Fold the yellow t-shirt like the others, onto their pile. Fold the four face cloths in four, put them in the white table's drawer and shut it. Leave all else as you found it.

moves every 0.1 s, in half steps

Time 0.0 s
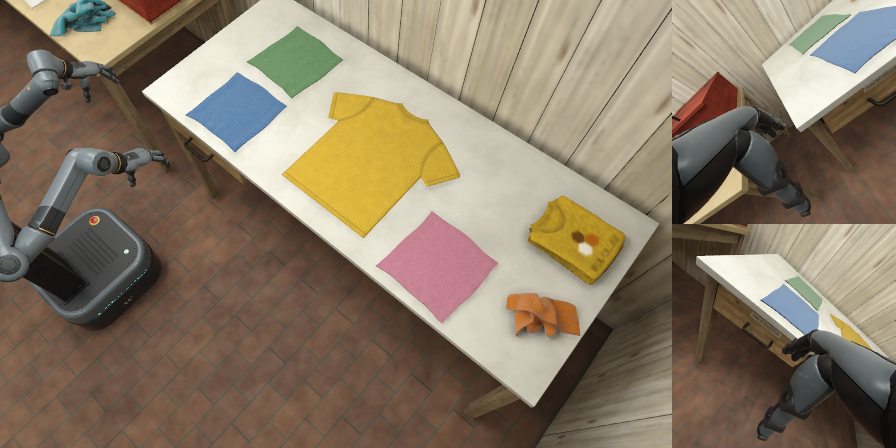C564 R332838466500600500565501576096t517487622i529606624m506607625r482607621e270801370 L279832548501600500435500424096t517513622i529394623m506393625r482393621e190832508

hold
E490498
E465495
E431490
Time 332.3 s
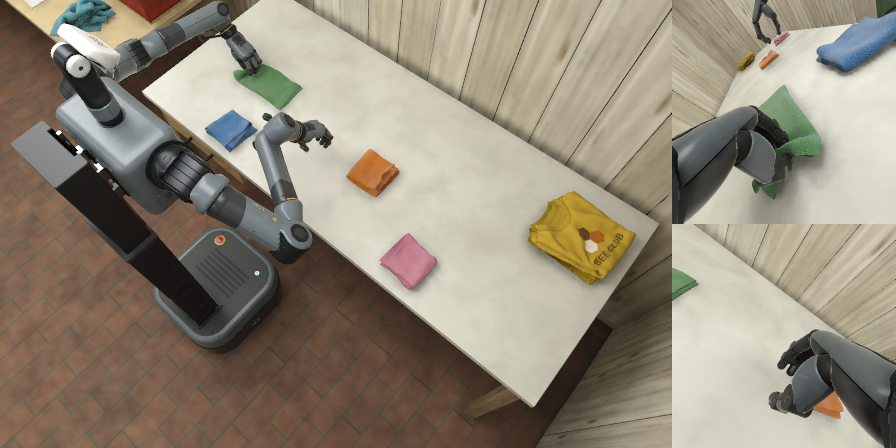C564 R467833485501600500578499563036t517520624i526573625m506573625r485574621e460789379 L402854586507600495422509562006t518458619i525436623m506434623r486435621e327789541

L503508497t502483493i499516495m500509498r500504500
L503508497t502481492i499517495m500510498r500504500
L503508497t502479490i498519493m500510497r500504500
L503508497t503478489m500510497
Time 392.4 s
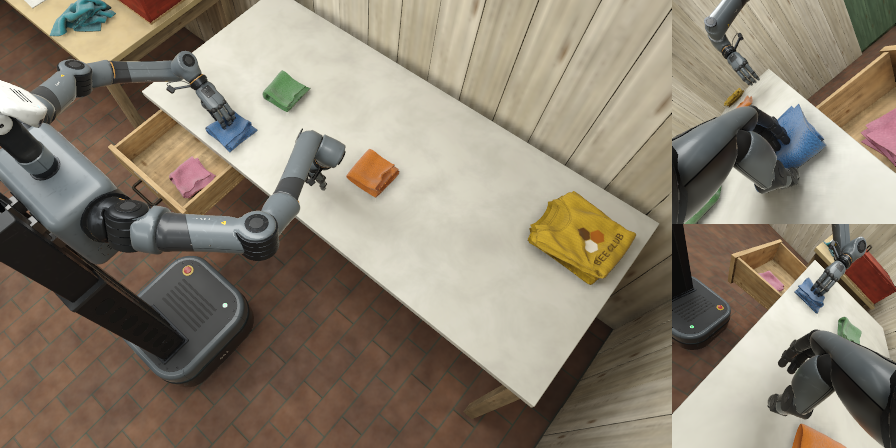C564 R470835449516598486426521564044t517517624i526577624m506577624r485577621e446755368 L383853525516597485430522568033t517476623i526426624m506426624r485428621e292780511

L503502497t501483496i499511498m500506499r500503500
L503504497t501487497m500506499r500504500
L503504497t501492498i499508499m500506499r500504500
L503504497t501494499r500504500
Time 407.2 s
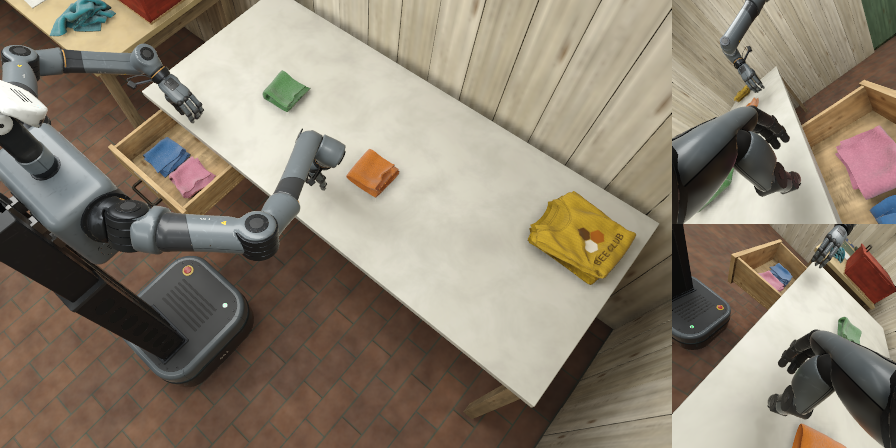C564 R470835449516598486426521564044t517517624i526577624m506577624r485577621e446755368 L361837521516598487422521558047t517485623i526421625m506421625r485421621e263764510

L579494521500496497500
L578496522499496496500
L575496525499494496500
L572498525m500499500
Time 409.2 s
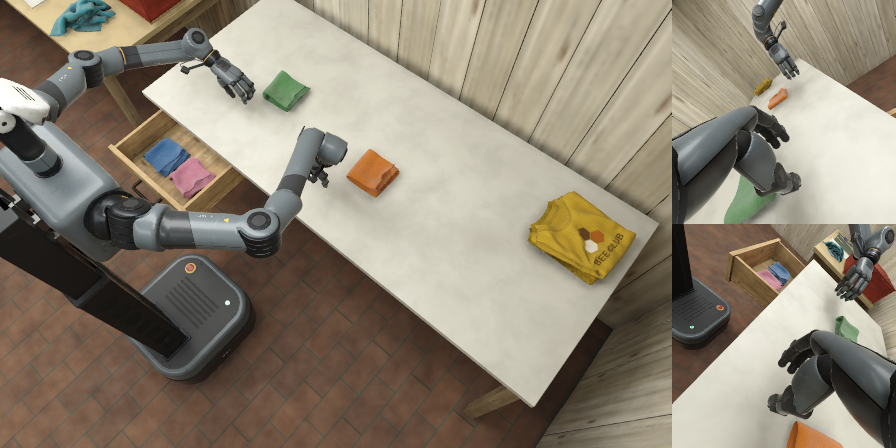C564 R473834452516598487426521564044t517517624i526577624m506577624r485577621e450755372 L404834538522597486419526552049t516486623i527421625m506420625r485420621e305774517

B549500500
L505506506 B554500500
B554500500
B550500500
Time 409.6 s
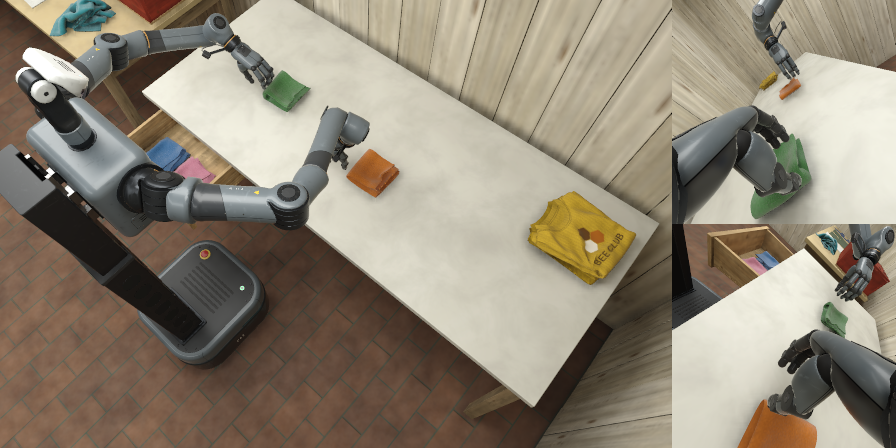C564 R489836470516598486426521564044t517517624i526577624m506577624r485577621e465755389 L420835556522597486419526552049t516486623i527421625m506420625r485420621e320774534

B541500500
B530500501
B516500500
hold
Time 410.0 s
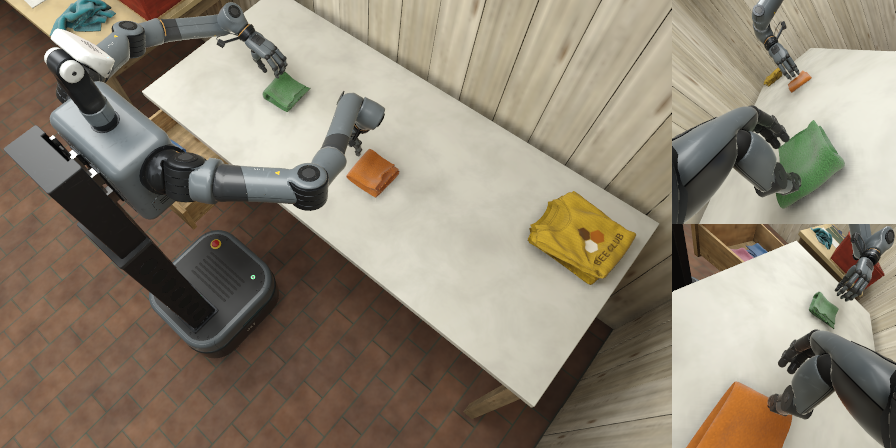C564 R498836481515598486426521564044t517517624i526577624m506577624r485577621e474755399 L429836567521597485418526552049t516486623i527421625m506420625r485420621e329774544

hold
hold
hold
hold
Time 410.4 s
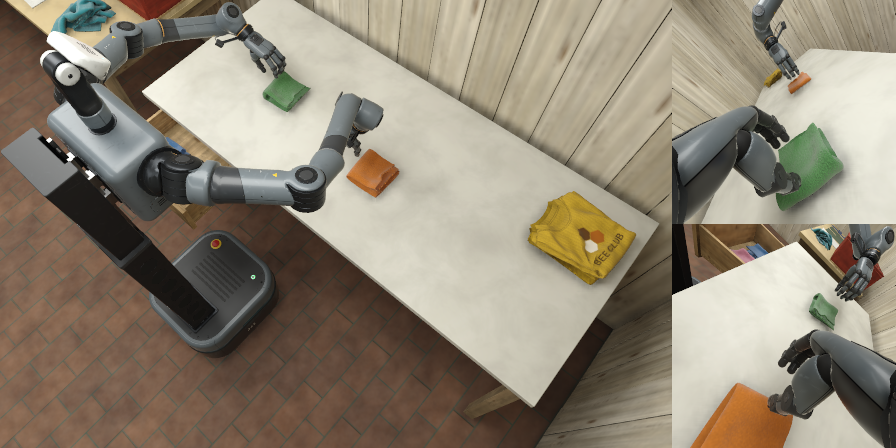C564 R497835480516598487426521564044t517517624i526577624m506577624r485577621e473755399 L428835565522597486419526552049t516486623i527421625m506420625r485420621e329774544

R513510499 L504510505t500499500m500501500
R520516493 L501516504501498502500r500501500
R523522490 L501522502503496503500t501495500i500503500m500502500
R526530490 L501530504503494503500t500498500i500502500m500502500r500502500
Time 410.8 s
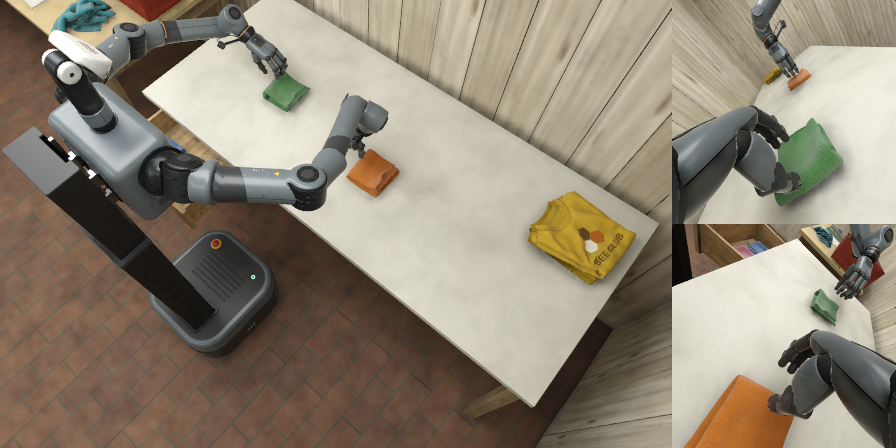C564 R501838479516598487426521564044t517517624i526577624m506577624r485577621e473757400 L429838566521597487418525551047t517485623i526421625m506421625r485421621e330775543

R523536493 L502536506501496504500t500496500i500502500
R519540494 L504540505501496504500t500490499i500505499m500504499
R512542495 L501540502t500500501i500501500m500501500
R507542496 L500540500t500502500
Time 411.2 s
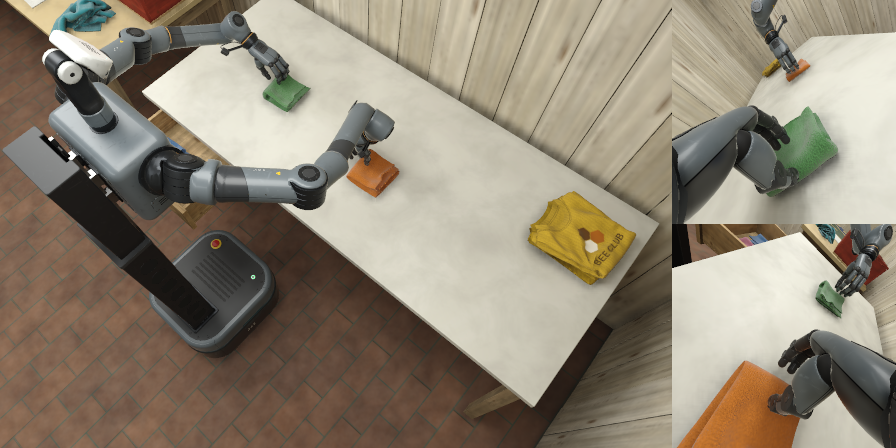C564 R505846478515598486426520564044t517517624i526577624m506577624r485577621e473762403 L429845567519597488416522549038t517479623i526425624m506424624r485422621e334779541

R504534499 L500534500
R502530499 L502528499m500499500
R502518499 L500516500
hold
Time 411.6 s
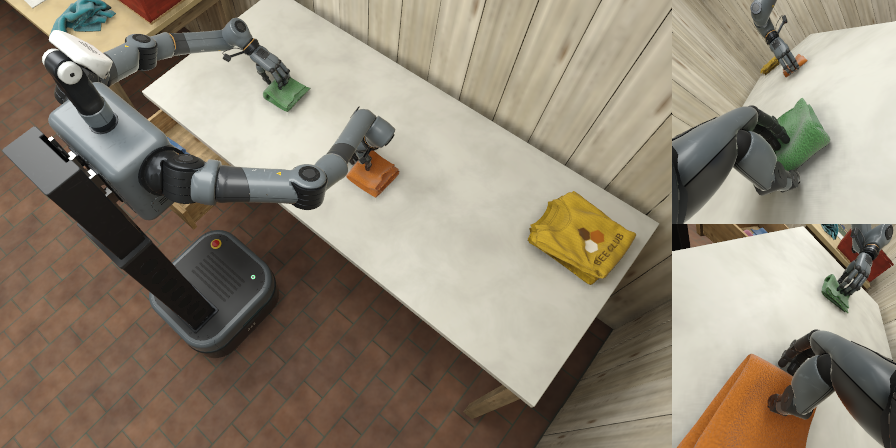C564 R506853478515598486426521564044t517517624i526577624m506577624r485577621e472766406 L429852567519597488416522549043t517483623i526424625m506424624r485422621e337782538

L499500498
Li500499500
hold
hold
R500502500 L502502499
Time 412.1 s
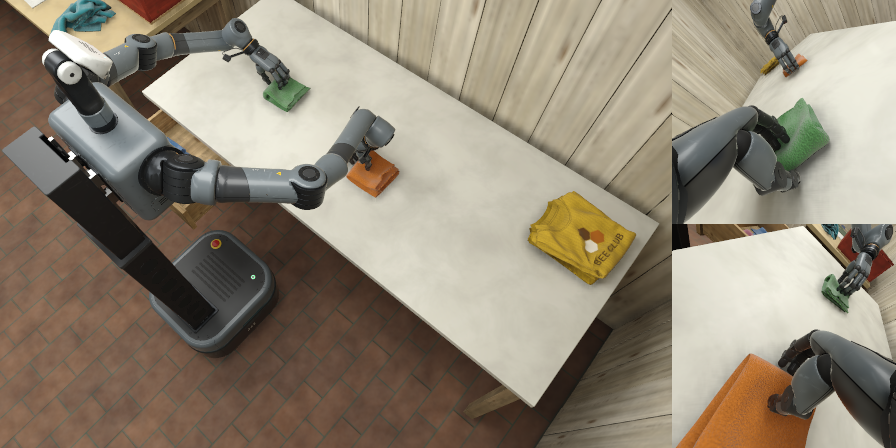C564 R506853478516598487426521564044t517517624i526577624m506577624r485577621e472766406 L429852567519597488416522549043t517483623i526423625m506423624r485422621e337782538

R500504500 L502504499
R500506500
R502506499
R502506499t500499500 L500504500
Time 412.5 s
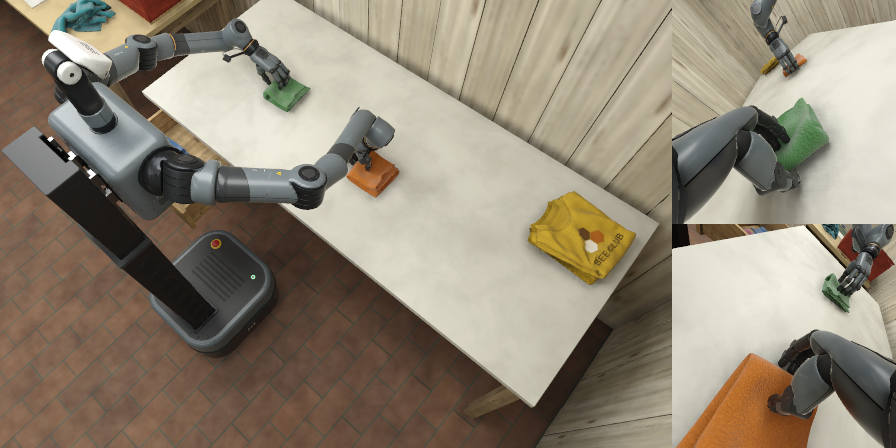C564 R506854478516598487426521564044t517517624i526577624m506577624r485577621e472766406 L429853567519597488416523549043t517483623i526423624m506423624r485422621e337782538

R502506499
R502506499 L502504499
hold
hold
R503506497t500501500r500496500 Lt500499500r500505500
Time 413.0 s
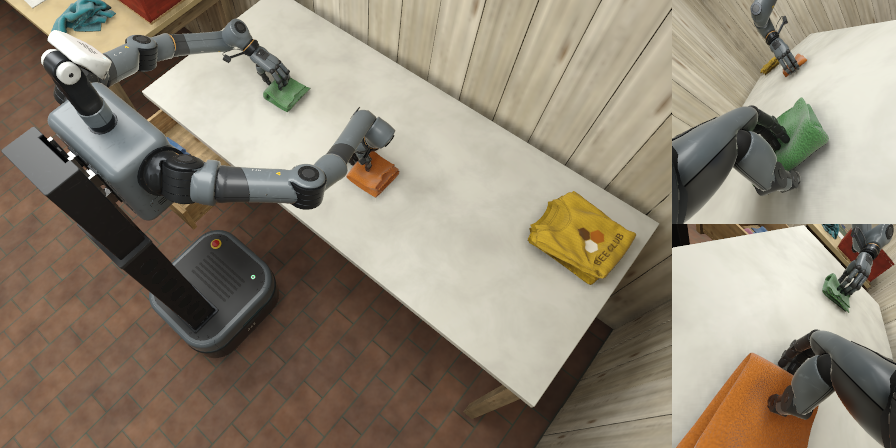C564 R506854478516598487426521564044t517517623i526577624m506577624r485577621e472767406 L429853567519597488416523549043t517483623i526423624m506423624r485422621e337782538

R505506496t500506499i500497500m500499500r500495500 L504506499t501494500i500503500m500501500r501506500
R505506496t501511499i500494500m500497500 L506506498t501489499i500506500m500503500
R506506495t501517497i499490499m500495499r500497500 L507504496t501482497i499510499m500505499
R505506496t501519496i499490498m500494499r500497500 L506504498t501482496i499511498m500506499r500503500
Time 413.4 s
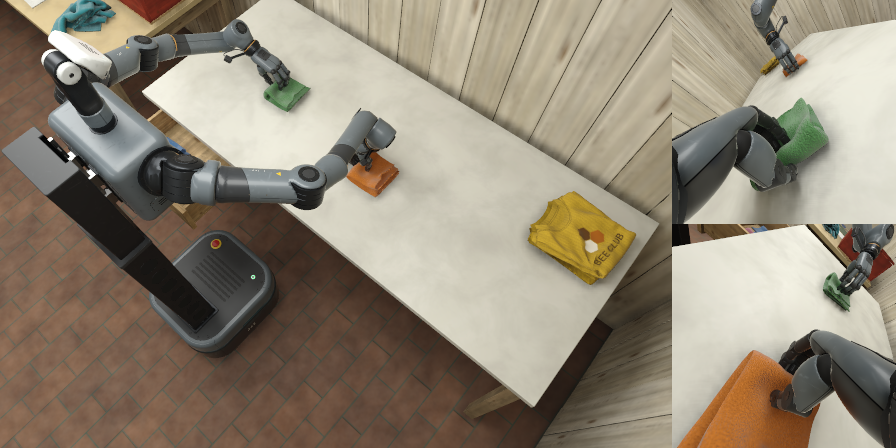C564 R507854477516598487426521564030t517526622i526570624m506573624r485572621e472767406 L430853566519597488416523549025t517470622i526429624m506427624r485429621e338783538

R503506497t501517496i499491498m500494499r500496500 L504504499t501486496i499510498m500506499r500504500
R502506496t501514497i499493499m500494500r500496500 L504504499t501490497i499509498m500506499r500505500
R502506496i500494499m500495500r500496500 L504504499i499508499m500506500r500505500
R503506497498500501500t501510498i499493499m500496500r500496500 L504506499
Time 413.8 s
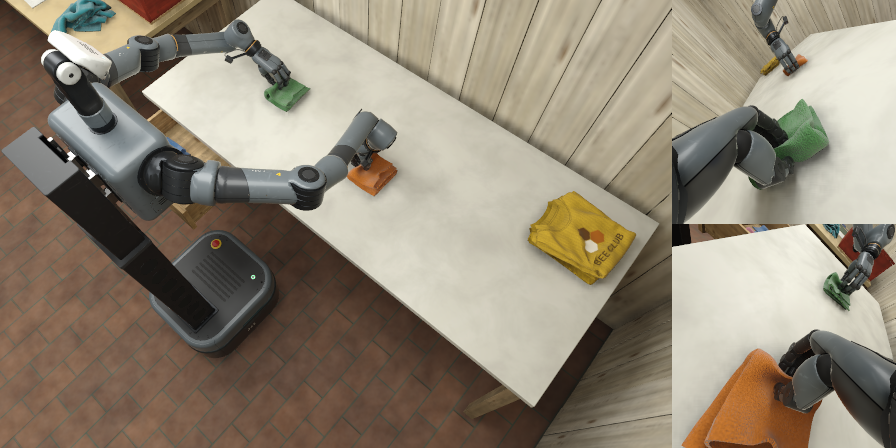C564 R508854476516598487426521564016t517534621i525565623m506568624r486568621e472767406 L431853566520597488416523549013t518463620i525435623m506432623r486433621e339783537

R503506497t502510497m500496499r500496500 L505506496t501493499i499507499m500505500r500503500
R503506497t502511497i499492498m500496499r500496500 L505506496t501492498i499508498m500505499r500503500
R505508496m500496499r500496500 L506508498t501491498m500505499r500503500
R505508496i499492498 L506508498t501490498i499508498m500505499r500503500
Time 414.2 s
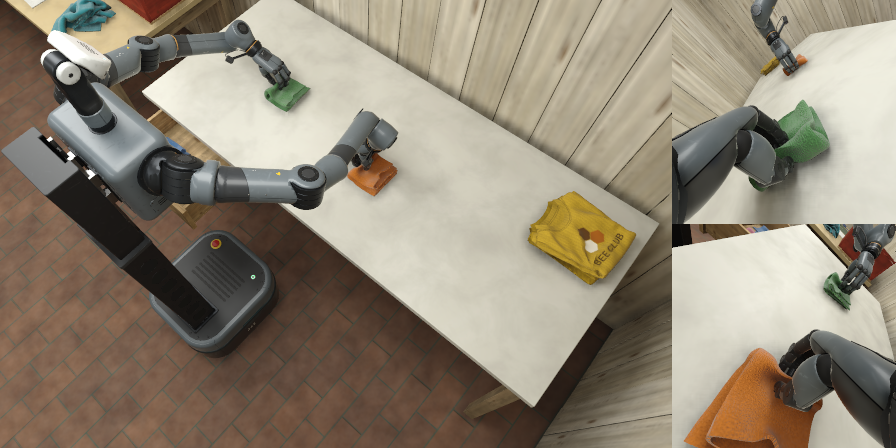C564 R508854476516598486426521564012t517536621i525564624m506564623r486564621e472767406 L432853565520597488416523549010t517462621i525436624m506435624r486437621e339783537

R505506496t501511497i499491498m500497500r500497500 L506506498r500503500
R506506495 L506506498t501491497i499509498m500505499
R506508495m500497500 L505508496t502490497m500506499r500503500
R506508495t502511496i499490497m500496499r500497499 L503508497i499510497
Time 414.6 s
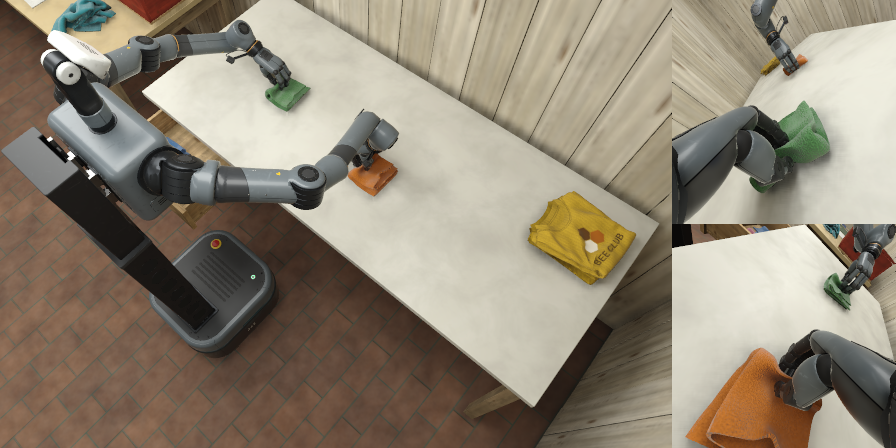C564 R509854475516598486426521564011t517537621i525564624m506564624r486562622e472767406 L433852565520597488416523549008t517462621i525437624m506437624r486440621e340782537

Rt502512496 Lt502489496
L502506499i499510497m500505498r500502499
R503506497m500496499
Rr500498500 L502508499
Ri499489497
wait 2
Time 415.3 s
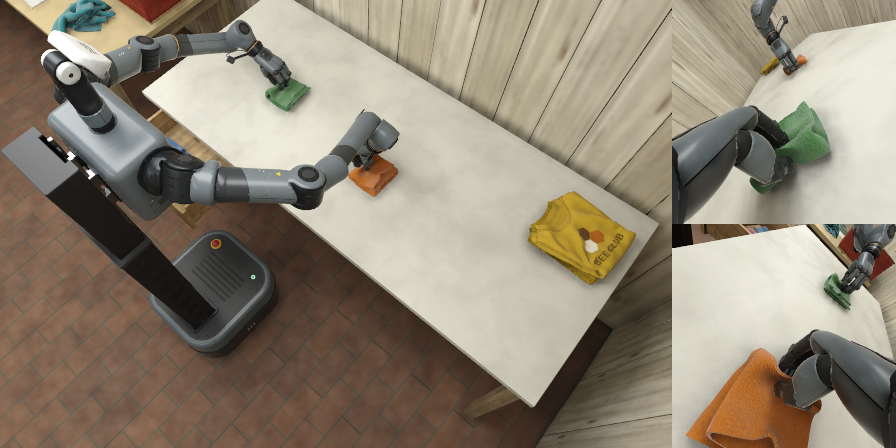C564 R509854475516598486426521564010t517537621i525564624m506563624r486560621e472767406 L433852565520597488416523549008t517462621i525438624m506437624r486441621e340782537

Rm500496499
hold
Rr500498500
R505498496t502513496m500496498 L503500497500500500500
R506484492 L506484495
R509466489r500498499 L508468491499500498500t502488496
R508450491499500498500i499490497m500496499 L508452488499500496500
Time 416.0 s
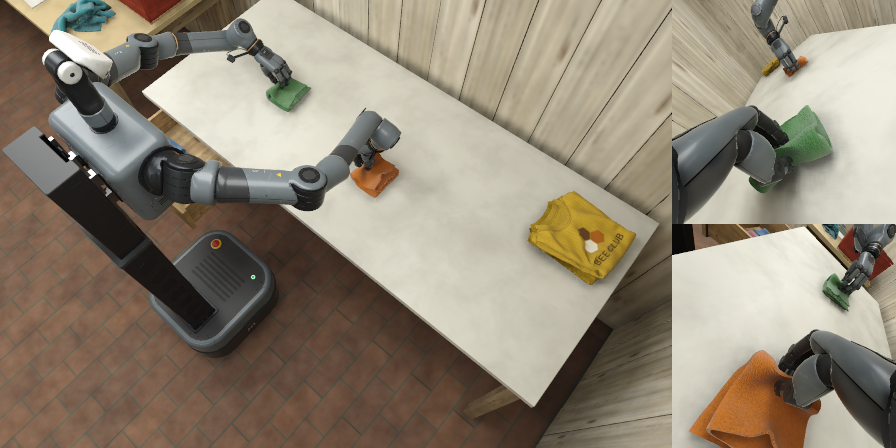C564 R510852474516598486426521564008t517538622i525563624m506562624r486559622e472765404 L434850564520597488416523549007t517462621i525438624m506438624r486441621e338781539

R505440490i499490497 L504442489499500496500
R498436494499500498500r500499500 L498438491498502494500m500505498r500502500
R493434495497500497500t502513495i499490497m500495498 L492436491495504494500
R488432495496498498500e503460479 L488436489495506494500i499510497
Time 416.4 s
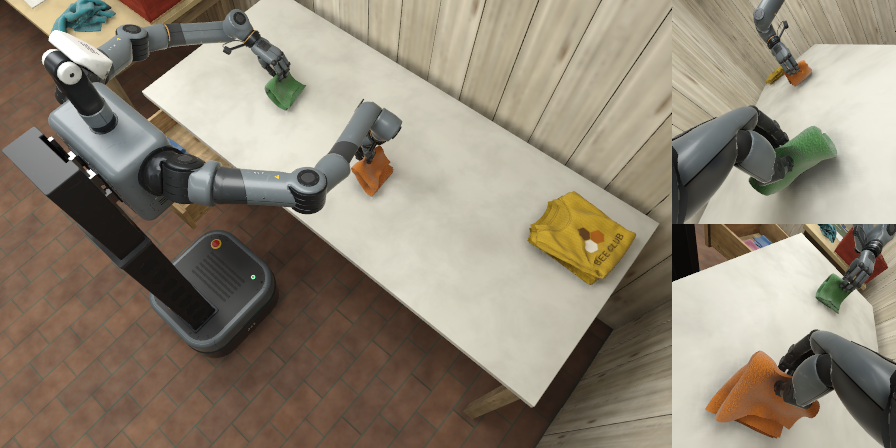C564 R510837472518597485427524564008t517538622i525562624m506562624r486558621e473758398 L434836561523596486417527549007t517462621i525438624m506438624r486441621e331775543

R485436495496496498500e501460480 L484438488496508493500
R480442496497496497500i499490497m500496499 L480444483496508493500
R478448496497498497500 L477452483496506495500
R479454497496498498500r500499500 L480460486496506495500
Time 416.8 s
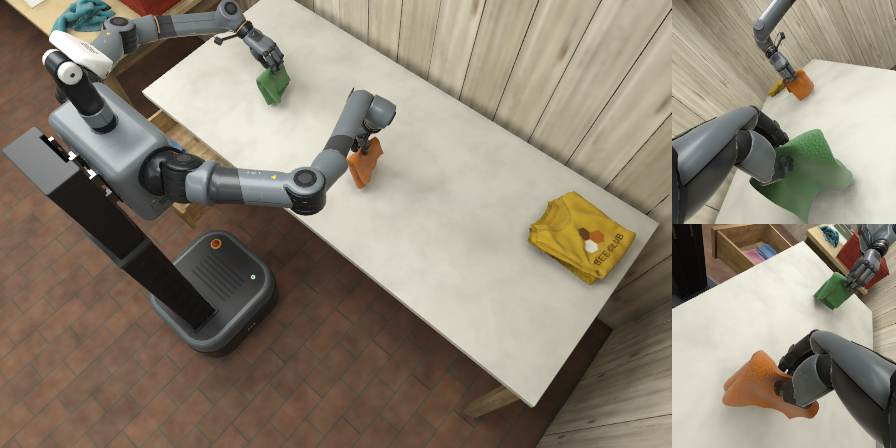C564 R506824471520596483426526561008t517538622i525562624m506561624r486557621e473751394 L430824558527595483421532553007t517461621i525437624m506438624r486441621e323771545

R486470499t502514495i499489497m500495498 L486474491
L493488495
R500498500
Rr500499500
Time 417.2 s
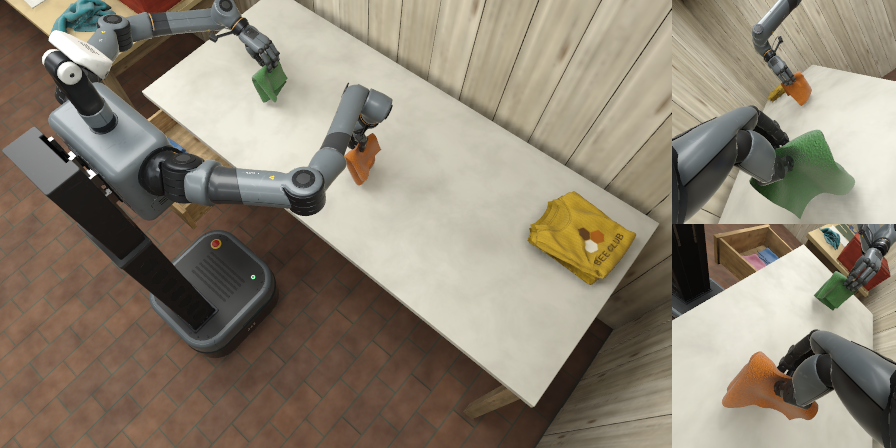C564 R504820471520596482425527560007t517537622i525561624m506561624r487557621e473749393 L428820557528594481423534554007t517461621i525437624m506438624r486441621e320770546

Rt502515495
hold
hold
R497500500i499489496m500495498
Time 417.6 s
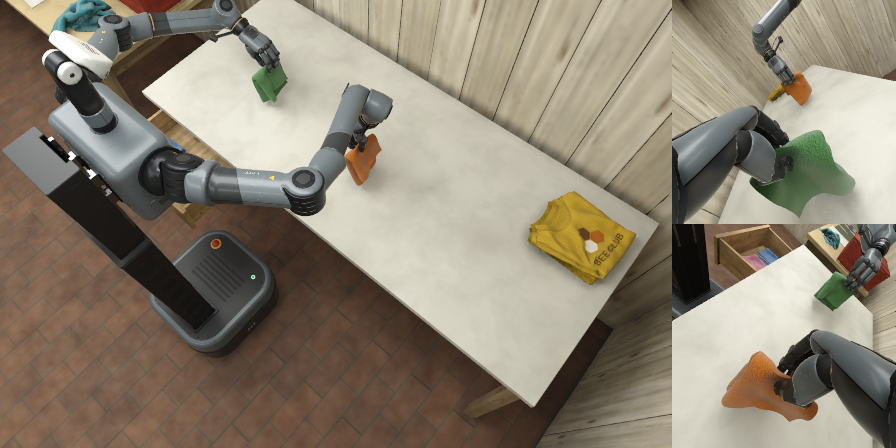C564 R504820471520596482425527560007t517538622i525561625m506561624r487556621e473749393 L428820557528594481423534554007t517461621i525437624m506438624r486441621e321770546

hold
hold
hold
hold
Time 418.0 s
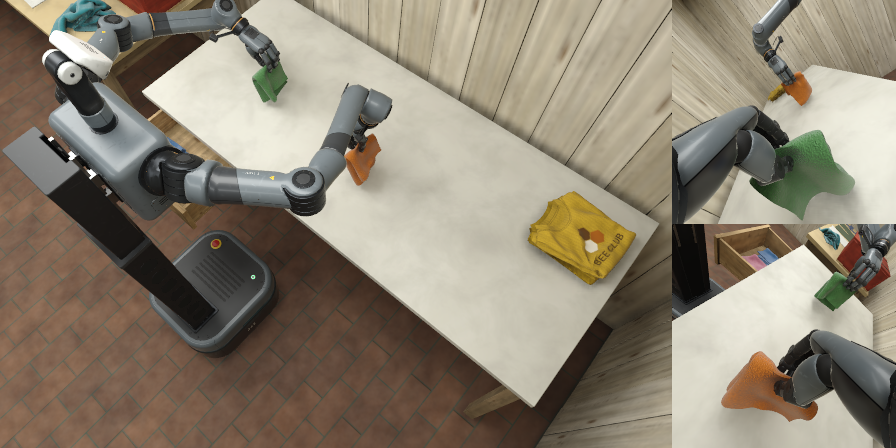C564 R504820471520596482425527560007t517538622i525561624m506561624r487556621e473749393 L428820557528594481423534554007t517461621i525437624m506438624r486441621e321770546

hold
hold
hold
hold
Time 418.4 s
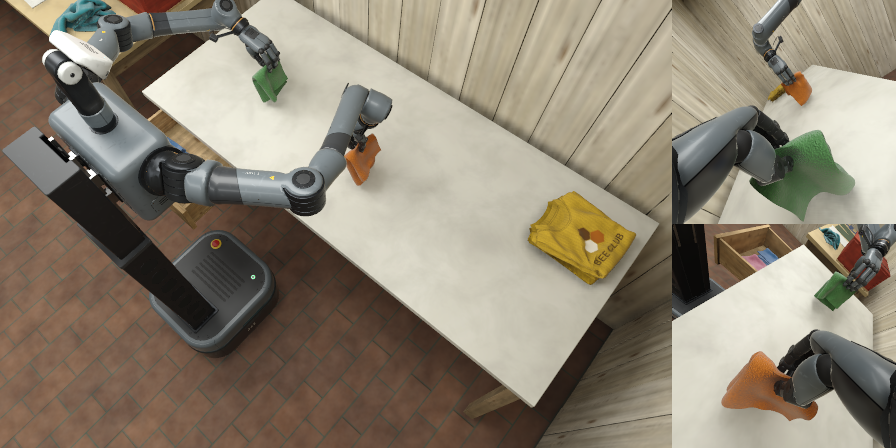C564 R504820471520596482425527561007t517538622i525561624m506561624r487556621e473749393 L428820557528594481423534554007t517461621i525437624m506438624r486441621e321770546

hold
hold
hold
hold
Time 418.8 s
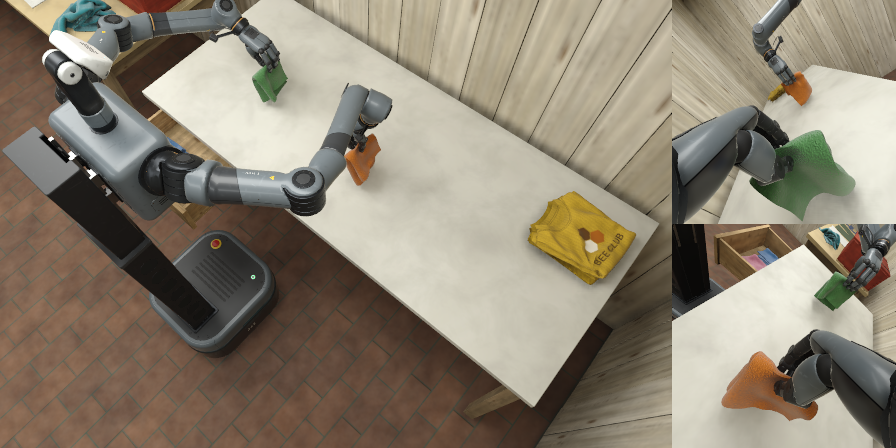C564 R504820471520596482425527561007t517538622i525561624m506561624r487556621e473749393 L428820557528594481423534554007t517461621i525437624m506438624r486441621e321770546

hold
hold
hold
hold
hold
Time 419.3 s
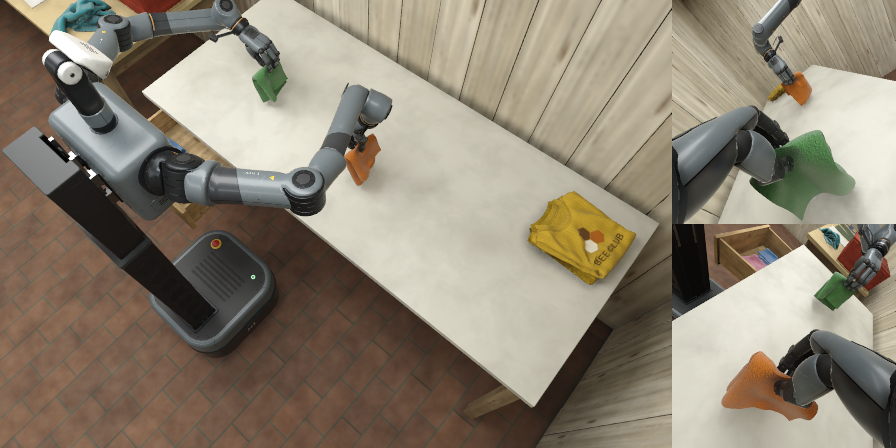C564 R504820471520596482425527560007t517538622i525561624m506561624r487556621e473749393 L428820557528594481423534554007t517461621i525437624m506438624r486441621e321770546

hold
hold
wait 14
R495492504499498498500 L493492498499504498500
R491486508499496498500 L487486498497506497500
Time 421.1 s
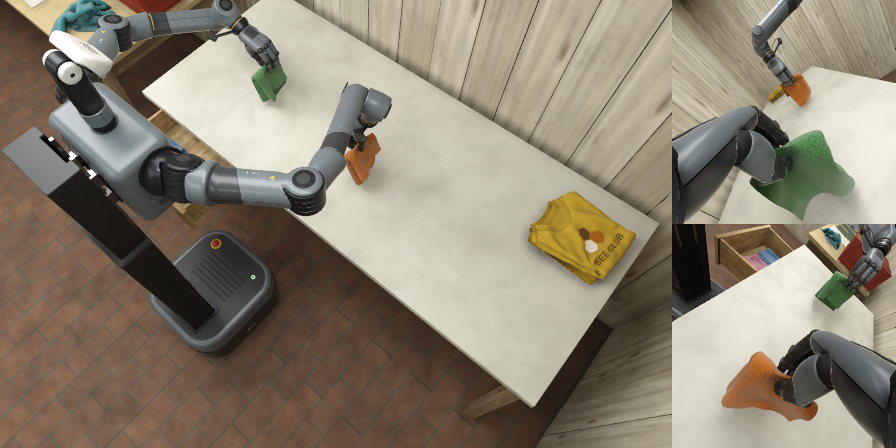C564 R504820471521596481425528560007t517538622i525561624m506561624r487556621e473749393 L428820557528594480423534554007t517461621i525437624m506438624r486441621e320770546

R486482512499496498500 L482482494497506497500
R485482513496494498500 L481482493497508497500
R485482513496494498500 L482482492497508497500
R488486510499496498500 L485486495497506497500
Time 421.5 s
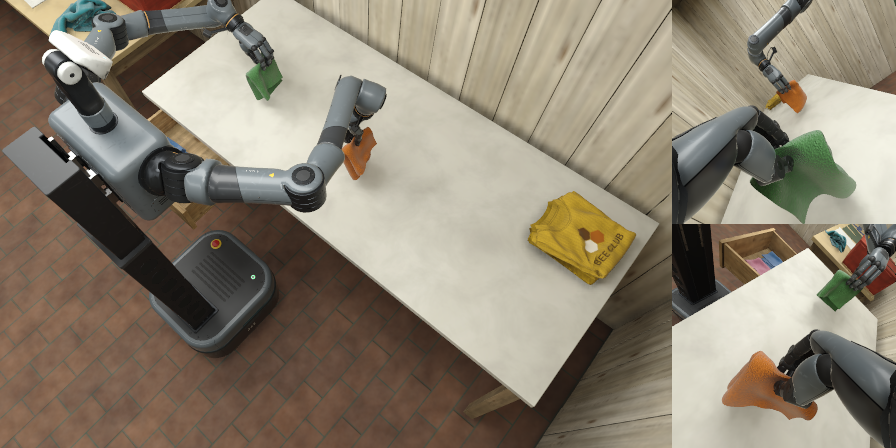C564 R501816474523595480423530556007t517538622i525561624m506561624r487556621e473748394 L424816555529593477427537558007t517461621i525437624m506438624r486441621e317768546

R494492505499498498500 L492492497
hold
hold
R500500500
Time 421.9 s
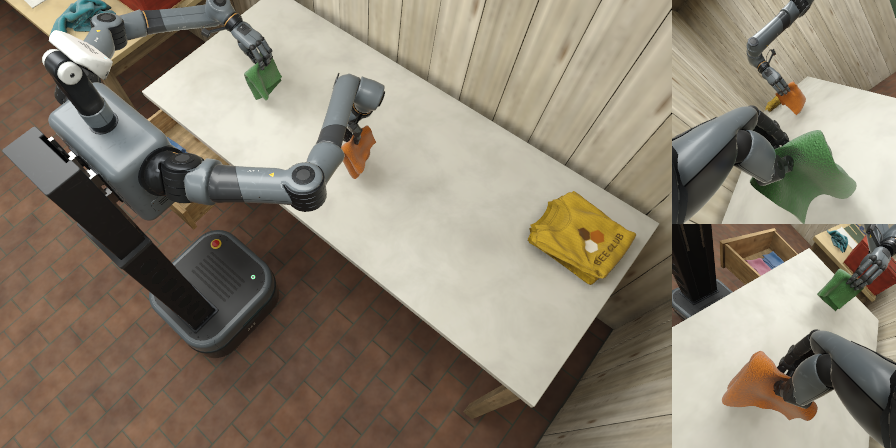C564 R501815474524595480423531556007t517537622i525561624m506561624r487556621e473747395 L423815555529593476428538558007t517461621i525437624m506438624r486441621e316768546

hold
hold
hold
hold
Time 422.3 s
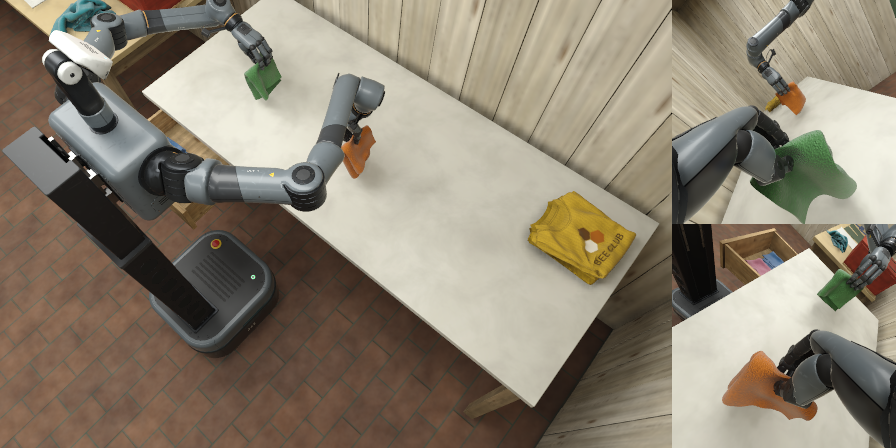C564 R500815475524595480423531556007t517537622i525561624m506561624r487556621e473748395 L423815555529593476428538558007t517461621i525437624m506438624r486441621e316768546

hold
B495500500
B484500500
B469500500
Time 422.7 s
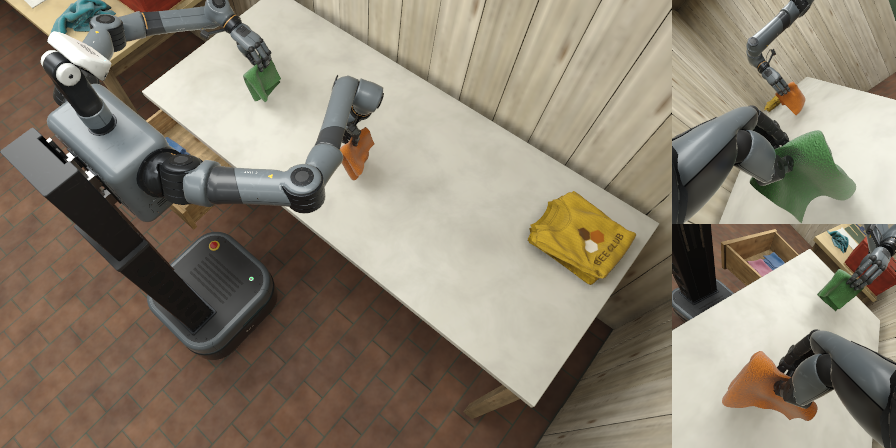C564 R499816472523595479423531556007t517537622i525561624m506560624r487556621e472748393 L421816553529593476428537558007t517461621i525437624m506438624r486441621e315768544

B455500499
B447500499
B443500499
L495494497 B446500499
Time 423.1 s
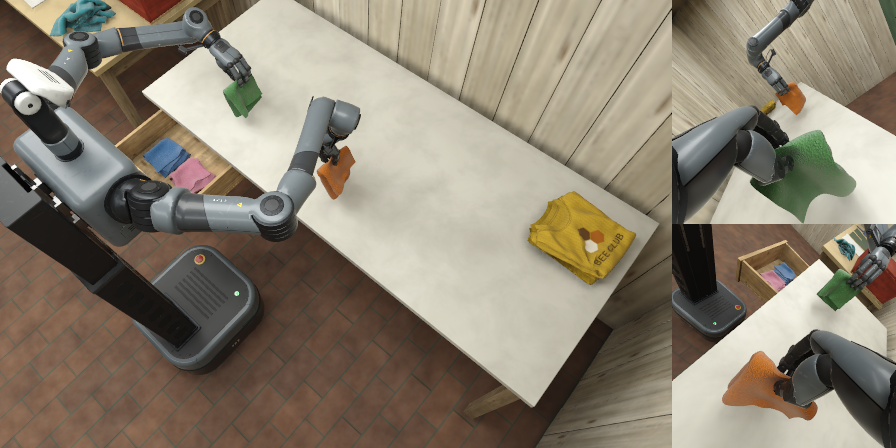C564 R482814453524595480423531556007t517537622i525561624m506560624r487556621e457747376 L405814534529593477428538559007t517461621i525437624m506438624r486441621e301768528

B453500499
B465500499
B480500500
hold
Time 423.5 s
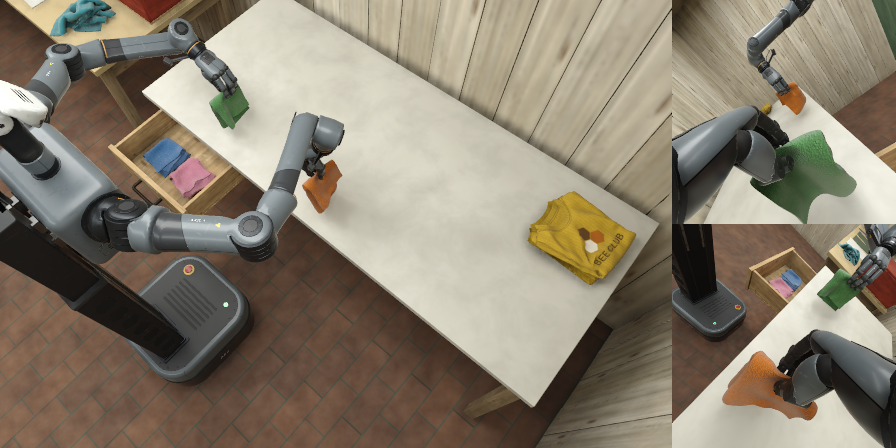C564 R474815443524595480423531556007t517537622i525561624m506560624r487556621e447748364 L396815524529593477428538559007t517461621i525437624m506438624r486441621e291768516

hold
hold
hold
hold
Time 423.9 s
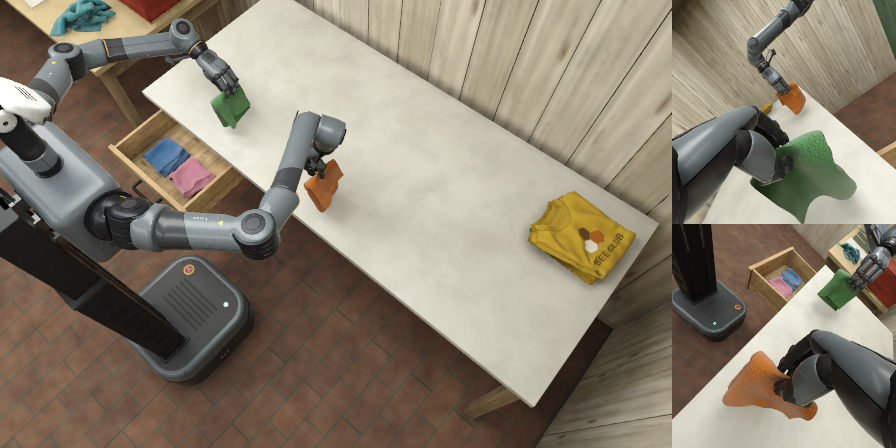C564 R475815444523595480423531556007t517537622i525561624m506560624r487556621e447748365 L397815525529593476428538559007t517461621i525437624m506438624r486441621e291768516

hold
hold
hold
hold
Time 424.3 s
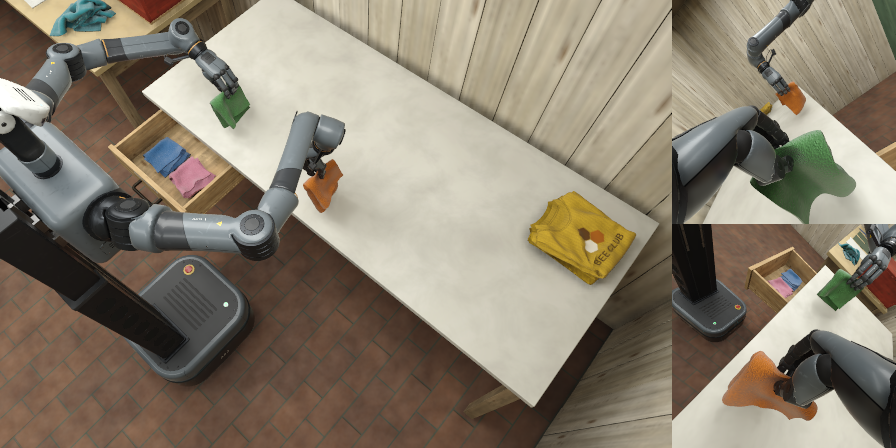C564 R474815444524595480423531556007t517537622i525561624m506560624r487556621e447748365 L397815525529593476428538559007t517461621i525437624m506438624r486441621e291768516

hold
hold
hold
hold
